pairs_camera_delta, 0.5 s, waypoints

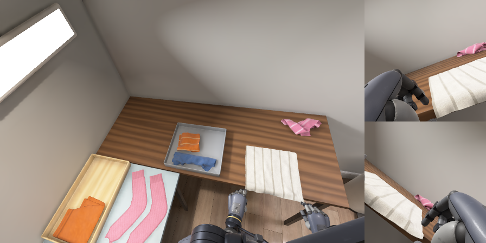R 547 394 814, 14 -13 98, -6 -99 -12, 14, tips 15 26 124, 15 68 126, 6 43 74, -10 40 66, -21 39 60. L 304 360 862, 53 4 85, -2 100 -4, 14, tips 15 -27 124, 15 -67 125, 6 -44 74, -10 -41 66, -21 -39 59. Base. Camera 972, -14 -61 -78

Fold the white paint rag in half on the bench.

R: position x=+0 y=+0 z=+1 rotation rx=+0.1 ry=+0.3 rz=+0.4 grip=-1 thumb thumb_x=+0 thumb_y=+0 thumb_z=+0 index index_x=-1 index_y=+0 index_z=+0 middle middle_x=+0 middle_y=+0 middle_z=+0 ring ring_x=+0 ring_y=+0 ring_z=+0 little little_x=+0 little_y=+0 little_z=+0 | L: position x=+10 y=+5 z=+8 rotation rx=+14.4 ry=-8.7 rz=+10.6 grip=+1 thumb thumb_x=+0 thumb_y=+1 thumb_z=+0 index index_x=+0 index_y=+0 index_z=+0 middle middle_x=+0 middle_y=+0 middle_z=-1 ring ring_x=+0 ring_y=+0 ring_z=-1 little little_x=+0 little_y=+0 little_z=+0 | base forward=+0 left=+0 turn_left=+0.0
